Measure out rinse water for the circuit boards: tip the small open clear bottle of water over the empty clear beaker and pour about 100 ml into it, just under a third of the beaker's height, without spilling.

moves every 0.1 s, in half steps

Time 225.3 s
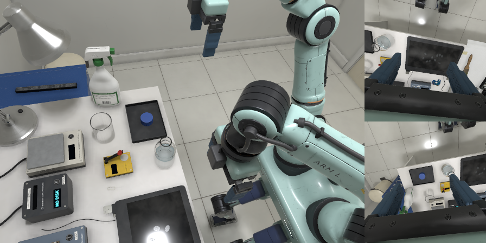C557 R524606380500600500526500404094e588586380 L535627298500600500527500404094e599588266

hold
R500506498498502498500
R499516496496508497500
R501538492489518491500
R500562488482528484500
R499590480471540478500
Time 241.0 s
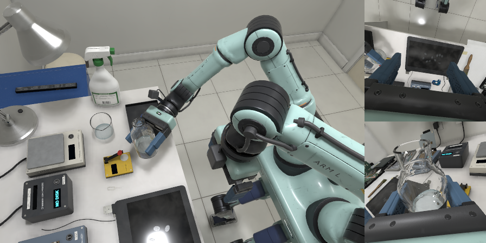C557 R486672336445522419422520559073e563600381 L535627298500600500527500404094e600588266

R608522496528466541500
R590552496520476530500
R564578496
R536590497
R518582500e447548495
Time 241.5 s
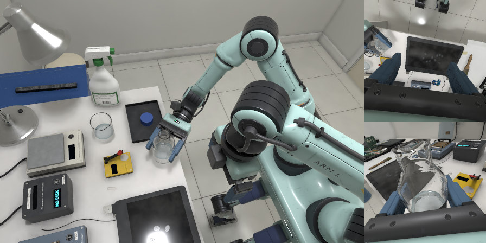C557 R500684335452522415413500549073e562602382 L534627298500600500527500404094e600588266

R508566501500500500500
R504548499
R502532500
R502520500
R500510500
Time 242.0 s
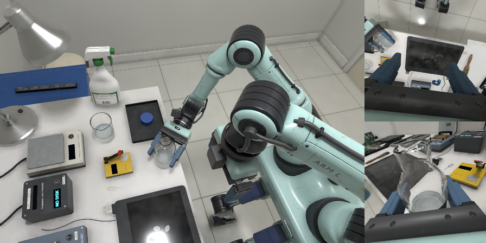C557 R501692336452522415413500549073e555608382 L535627298500600500527500404094e600588266

R500504500
hold
hold
R500500500500500500521
hold
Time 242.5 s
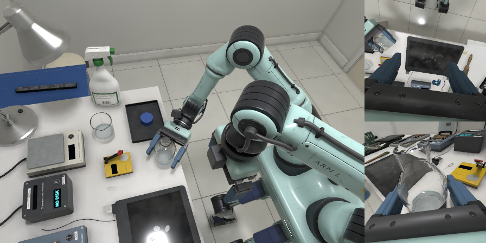C557 R501692335452522415413500549094e555609382 L535627298500600500527500404094e600588266

hold
hold
R503500504
R505500509
R513496522
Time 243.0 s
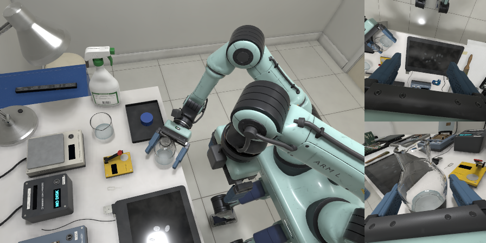C557 R502692336452522415413500549094e555609382 L535627298500600500527500404094e600588266

R521490540
R532480556
R541468569
R546454577
R547444579
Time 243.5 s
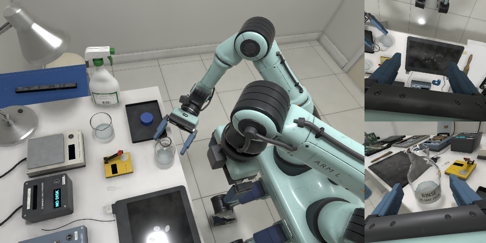C557 R508688347452522415413500549094e560605386 L535627298500600500527500404094e600588266

R542438571
R534438560
R526446545
R518460530
R511474519
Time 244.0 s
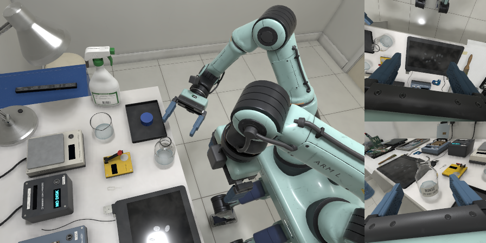C557 R514676359452522415413500549094e571597388 L535627298500600500527500404094e600588266

hold
hold
hold
R500500500
hold
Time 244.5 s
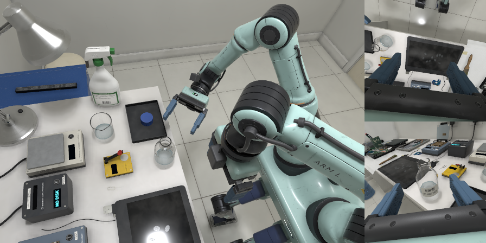C557 R515675359452522415413500549094e573596388 L535627298500600500527500404094e600588266

hold
hold
hold
hold
hold
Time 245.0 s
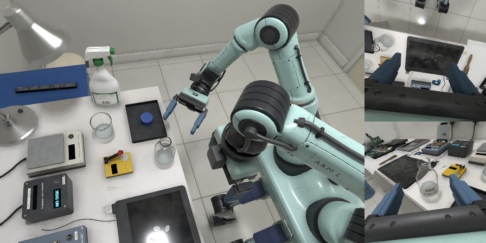C557 R515675359452522415413500549094e572596388 L535627298500600500527500404094e600588266

hold
hold
hold
hold
hold
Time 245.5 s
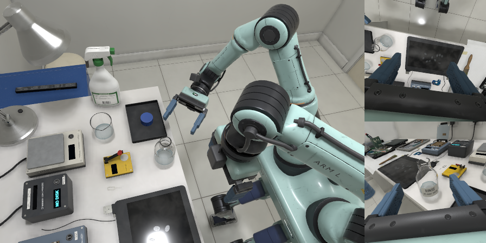C557 R515675359452522415413500549094e572596388 L535627298500600500527500404094e600588266

hold
hold
hold
hold
hold
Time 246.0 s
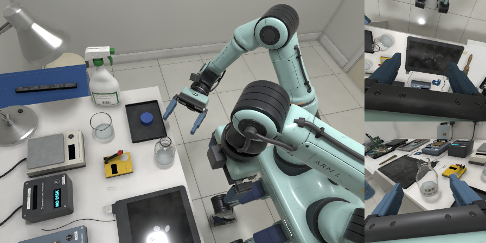C557 R515675359452522415413500549094e572596388 L535627298500600500527500404094e600588266

done
